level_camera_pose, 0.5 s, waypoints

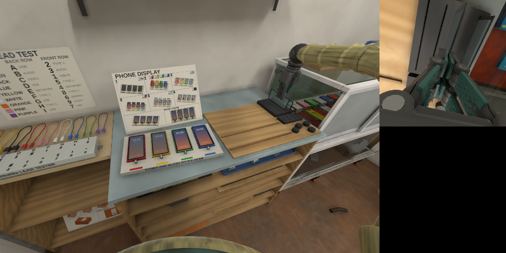R 534 439 794, 0 100 1, 95 0 32, 0. Base. Camera 1391, 0 65 76, 100 0 0
R633610449500600501595500532000 B500500500

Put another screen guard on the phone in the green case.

R589607426508600503595492529000
